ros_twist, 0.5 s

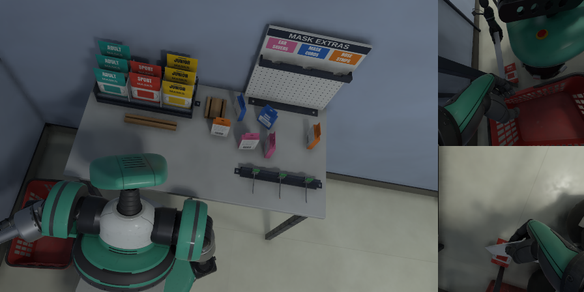R 367 -61 187, 38 81 -45, -5 -47 -88, 0, tips 15 42 123, 16 55 124, 4 54 124, -13 52 121, -27 54 109. L 214 370 358, -7 25 -97, -31 91 26, 31, tips 15 -24 125, 21 -70 125, 4 -69 125, -12 -69 121, -28 -72 110. Base. Camera -65 -170 2043, 41 -7 -91, 12 -98 13

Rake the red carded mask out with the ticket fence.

right_twist: {linear: {x: -0.017, y: -0.002, z: 0.000}, angular: {x: 0.00, y: 0.00, z: 0.00}}
right_gripper: {position: 0.000}
right_thumb: {thumb_x: 0.000, thumb_y: 0.000, thumb_z: 0.000}
right_index: {index_x: 0.000, index_y: -0.002, index_z: -0.001}
right_middle: {middle_x: 0.000, middle_y: 0.000, middle_z: 0.000}
right_ring: {ring_x: 0.000, ring_y: 0.000, ring_z: 0.000}
right_little: {little_x: 0.000, little_y: 0.000, little_z: 0.000}
left_twist: {linear: {x: 0.000, y: 0.000, z: 0.000}, angular: {x: 0.00, y: 0.00, z: 0.00}}
left_gripper: {position: 0.031}
left_thumb: {thumb_x: 0.000, thumb_y: 0.000, thumb_z: 0.000}
left_index: {index_x: 0.000, index_y: 0.000, index_z: 0.000}
left_middle: {middle_x: 0.000, middle_y: 0.000, middle_z: 0.000}
left_ring: {ring_x: 0.000, ring_y: 0.000, ring_z: 0.000}
left_little: {little_x: 0.000, little_y: 0.000, little_z: 0.000}
cmd_vel: {linear: {x: 0.000, y: 0.000}, angular: {z: 0.000}}
